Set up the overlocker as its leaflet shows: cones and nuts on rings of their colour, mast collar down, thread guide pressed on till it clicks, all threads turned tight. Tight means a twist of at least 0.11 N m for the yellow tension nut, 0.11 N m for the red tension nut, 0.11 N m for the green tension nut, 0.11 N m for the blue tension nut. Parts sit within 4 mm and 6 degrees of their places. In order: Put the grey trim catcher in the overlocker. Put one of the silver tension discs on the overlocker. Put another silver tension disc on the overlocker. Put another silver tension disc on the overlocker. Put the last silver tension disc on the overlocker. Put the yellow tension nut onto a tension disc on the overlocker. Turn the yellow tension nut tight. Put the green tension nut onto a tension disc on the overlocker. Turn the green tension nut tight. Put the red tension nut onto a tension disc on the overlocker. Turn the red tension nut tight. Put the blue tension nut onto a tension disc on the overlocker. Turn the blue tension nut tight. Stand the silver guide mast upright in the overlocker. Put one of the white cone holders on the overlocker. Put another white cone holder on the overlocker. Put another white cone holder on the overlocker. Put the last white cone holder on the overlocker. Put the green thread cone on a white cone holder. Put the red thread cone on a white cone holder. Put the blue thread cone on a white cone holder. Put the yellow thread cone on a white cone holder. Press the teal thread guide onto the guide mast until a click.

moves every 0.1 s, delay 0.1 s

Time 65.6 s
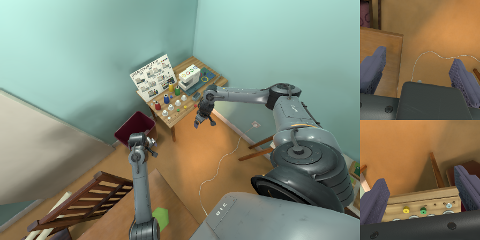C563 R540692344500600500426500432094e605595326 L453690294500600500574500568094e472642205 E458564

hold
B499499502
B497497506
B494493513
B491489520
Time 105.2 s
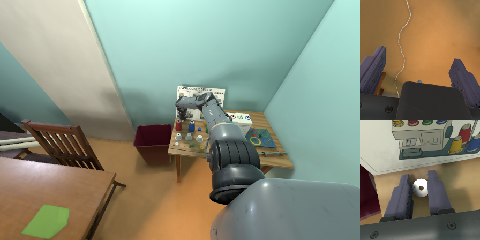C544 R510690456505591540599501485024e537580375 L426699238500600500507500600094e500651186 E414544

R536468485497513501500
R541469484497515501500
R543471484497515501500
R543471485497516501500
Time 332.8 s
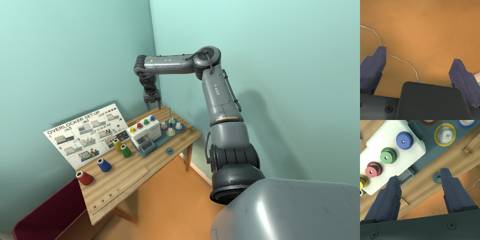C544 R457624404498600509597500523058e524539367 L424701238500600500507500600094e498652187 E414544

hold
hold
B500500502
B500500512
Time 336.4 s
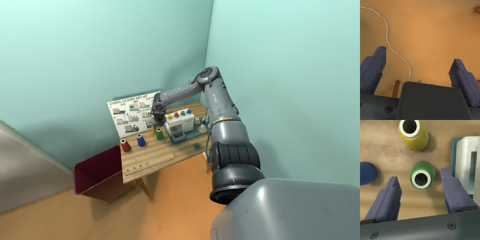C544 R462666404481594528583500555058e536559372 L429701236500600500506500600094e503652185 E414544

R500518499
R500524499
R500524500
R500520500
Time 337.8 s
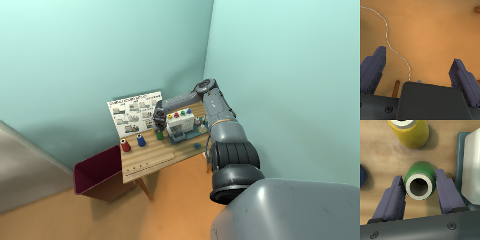C544 R462679404481594528583500555044e536573374 L429701236500600500506500600094e503652185 E414544

R500500500500500500490
R500500500500500500490
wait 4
R500486500
R500471500
R499457501501499500500
R500450501500498500500
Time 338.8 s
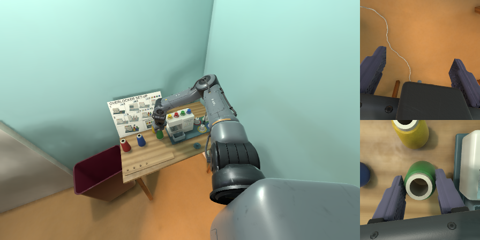C544 R462671404481594528583500555044e535561373 L428701236500600500506500600094e503652185 E414544

R500445501
R501444501500498500500
R503445501
R506446503500498500500
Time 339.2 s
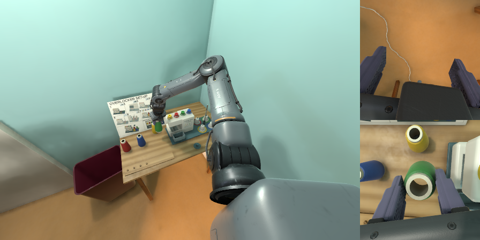C544 R462647404480594528581500558044e539542367 L428701236500600500506500600094e503652185 E414544

R512447507
R518449510499498500500
R527456514499497499500
R534463518500498499500
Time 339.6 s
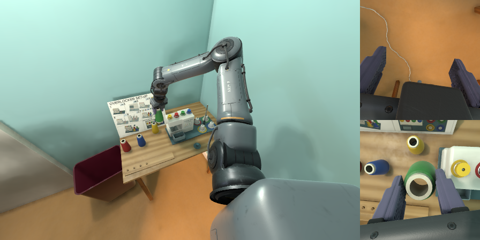C544 R469624407479594527580501560044e548528360 L428701236500600500506500600094e503652185 E414544

R540471521500498500500
R544477523500498500500
R546483524500498500500
R547487525500498500500
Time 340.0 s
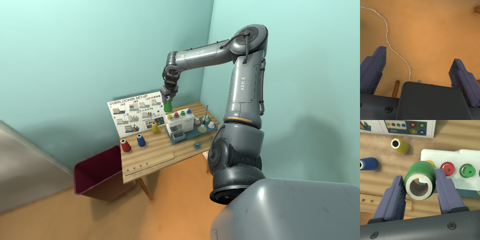C544 R487612417479594526578500563044e560523353 L429701236500600500506500600094e503652185 E414544

R548491526500498500500
R548493525501498500500
R549496525501498500500
R549498526500497500500
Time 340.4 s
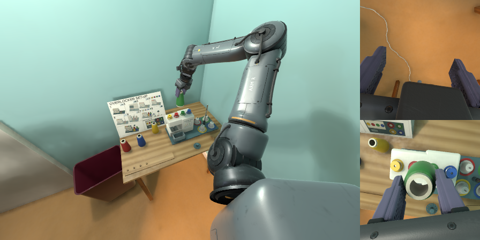C544 R508609428477594526576500566044e568522349 L429701236500600500506500600094e503652185 E414544

R549499526
R549499525501498499500
R548499525501498499500
R548500525500498500500
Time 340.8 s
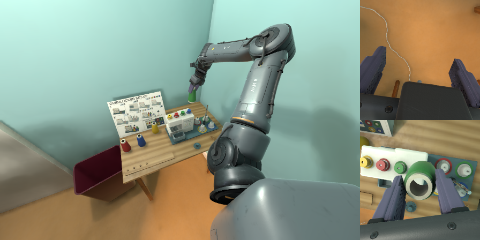C544 R530608439477594525573500568044e571524350 L429701236500600500506500600094e503652185 E414544

R548504525500498500500
R547510525501498500500
R544519523501498500500
R539529520500498500500
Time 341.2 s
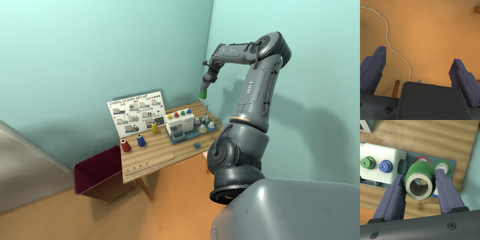C544 R551612450476594524571500571044e571532355 L429701236500600500506500600094e503652185 E414544

R529540515500498500500
R519548510
R510553505501499499500
R504555502501498499500
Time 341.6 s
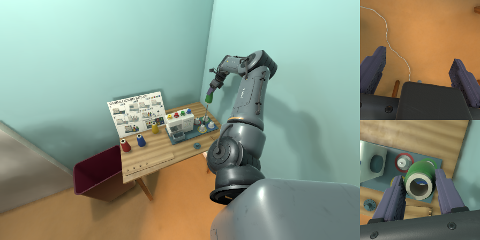C544 R562630456475594523569500573044e572547362 L429701236500600500506500600094e503652185 E414544

R500554501500498500500
R499550500500499500500
R499539500
R499527500
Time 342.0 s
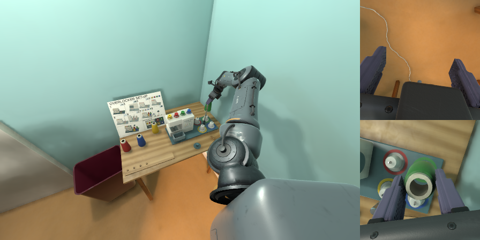C544 R563653457475594523566500575044e572560365 L428701236500600500506500600094e503652185 E414544

R500514500500500500500
hold
hold
hold
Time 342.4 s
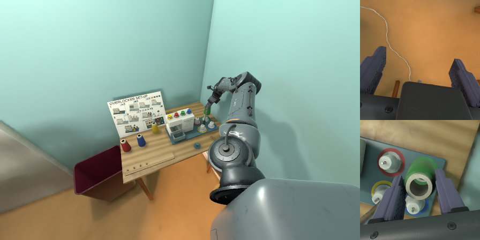C544 R563658457474594523566500575044e571562366 L429701236500600500506500600094e503652185 E414544

R499508500
R499517500
R499522500
R501522500
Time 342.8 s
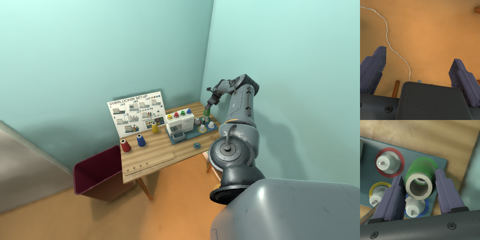C544 R563664457474594523566500575044e570567367 L428701236500600500506500600094e503652185 E414544

R501522500
R500521500
R500517500
R500512500500500500510
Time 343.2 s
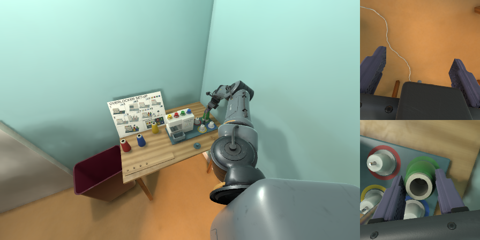C544 R563673457474594523566500575044e569574368 L428701236500600500506500600094e503652185 E414544

R500505501
R500501501
hold
hold
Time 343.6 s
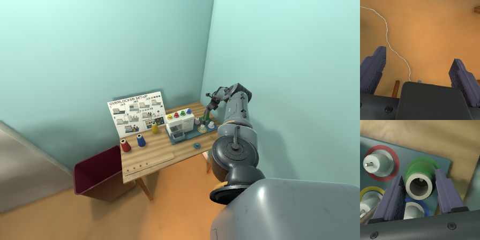C544 R563675457474594523566500575054e568576368 L429701236500600500506500600094e503652185 E414544

hold
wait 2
R500487500
R500472500500500500504
R501458501502500502500
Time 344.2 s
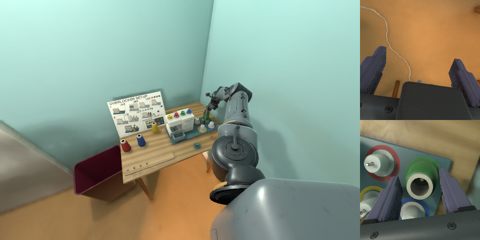C544 R562671457474594523567500575054e570570367 L428701235500600500506500600094e503652185 E414544

R498450500503501504500
R493446499504501506500e521464484
R485447498505501507500
R473454495506502507500
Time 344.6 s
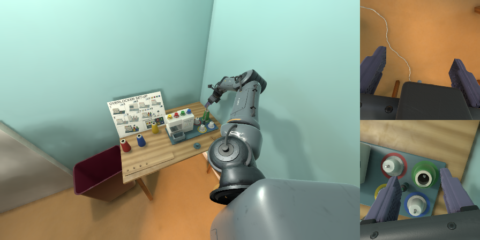C544 R560649457469591528567500574058e578554361 L429701236500600500506500600094e503652185 E414544

R462464492506502507500
R453478489505501508500
R448491487505501508500
R446500487504501507500
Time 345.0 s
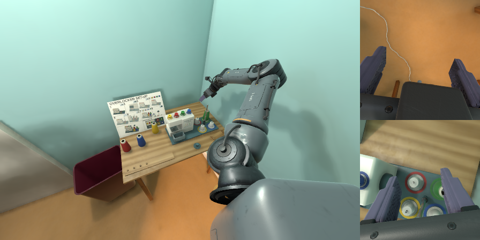C544 R543635453460584537569501572058e583547355 L429701236500600500506500600094e503652185 E414544

R446505487504502507500e505509500
R446507487504502506500e502512503
R447508486504502505500
R447508486503501505500
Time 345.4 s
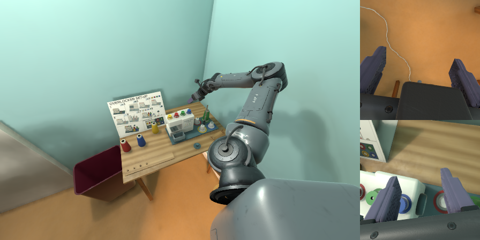C544 R519638447454578543571503570058e584550356 L429701236500600500506500600094e503652185 E414544

R446508486502501505500
R447508486501502503500
R448508485500502502500e482513514
R449509483
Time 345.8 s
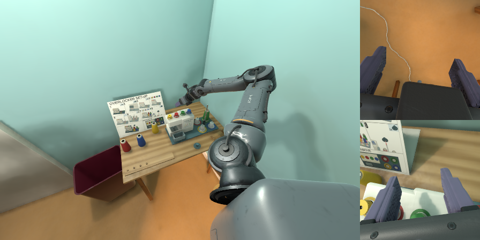C544 R495641440451574546573505568058e577555362 L429701236500600500506500600094e503652185 E414544

R449509481499502501500
R451510479498502499500
R452509476497502498500
R453509474496502497500
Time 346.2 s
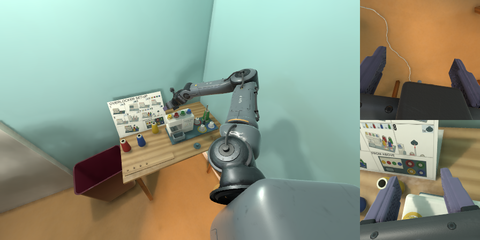C544 R473645431452575546574507566058e565560368 L428701236500600500506500600094e503652185 E414544

R454510472495502496500
R456510470495502496500
R457510468494502495500
R457510466493502494500
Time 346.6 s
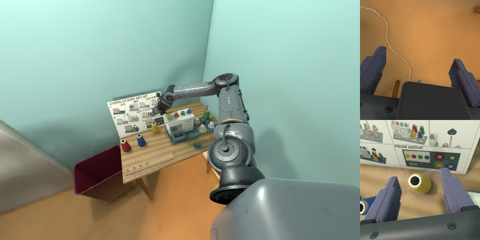C544 R453650418458581542577507564058e548568373 L428701236500600500506500600094e503652185 E414544

R458510466493502493500
R458510466493502492500
R458510465492502492500
R459510465492502492500e441517490
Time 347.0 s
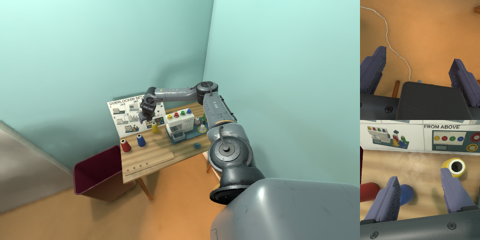C544 R434654403468589533579506560058e525579373 L429701236500600500506500600094e503652185 E414544

R459510466492502492500
R458509466492502492500
R459512466493502492500
R461512467493502492500
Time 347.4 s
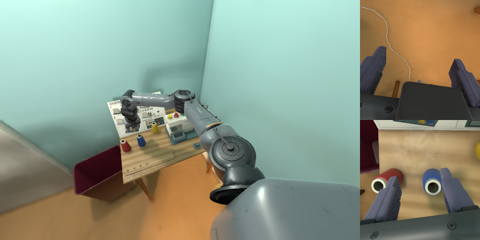C544 R416659388480596522582503557058e498585363 L428701236500600500506500600094e503652185 E414544

R465514470494502493500
R475515479496501495500
R487515489498501497500
R496510497
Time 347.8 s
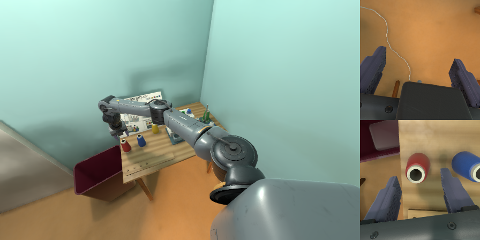C544 R403665376490598515583500556058e479587348 L428701235500600500506500600094e503652185 E414544

hold
hold
R500500501
hold
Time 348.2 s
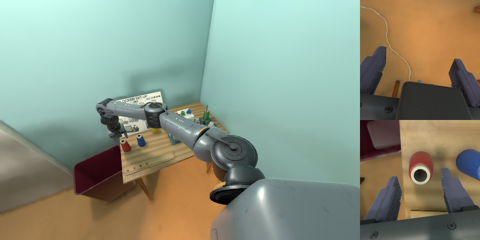C544 R402667376490598515583500555058e478587348 L428701236500600500506500600094e503652185 E414544

hold
R500510500
R500520500
R500525500
R500524500
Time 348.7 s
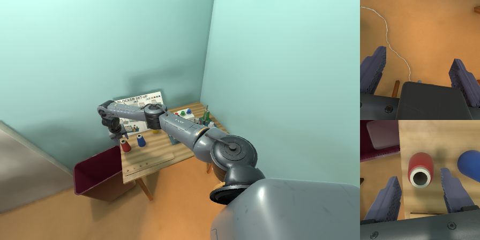C544 R403673376491598515583500555058e477590346 L429701236500600500506500600094e503652185 E414544

R500520500
R500514501
R500507500
hold
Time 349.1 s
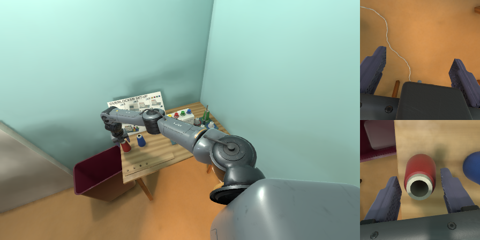C544 R403680376491598515584500555058e476593344 L428701236500600500506500600094e503652185 E414544

hold
R500500501500500500460
R500500500500500500460
R499500500500500500460
